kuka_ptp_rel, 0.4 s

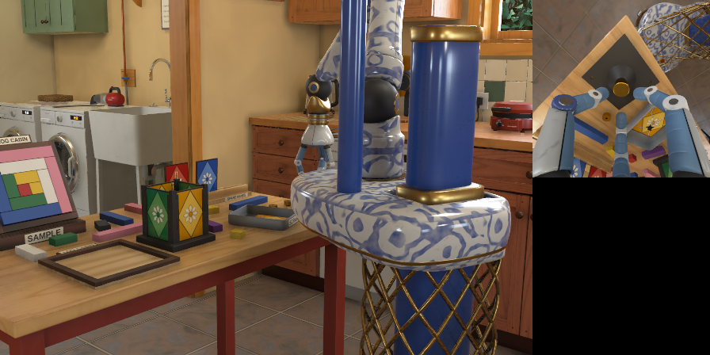R joints 54 30 52 136 -45 32 -96, 369 -39 104, 0 1 -100, -65 76 1, 42, tips 0 -29 147, 25 14 147, -25 14 147. Torso joints 572. Base. Camera -1143 913 441, 87 -46 -19, -46 -89 0

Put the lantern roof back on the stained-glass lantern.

PTP_REL {A1 -1.20, A2 0.74, A3 -1.45, A4 -0.03, A5 -1.30, A6 -0.71, A7 1.03}
GRIP(41.7)
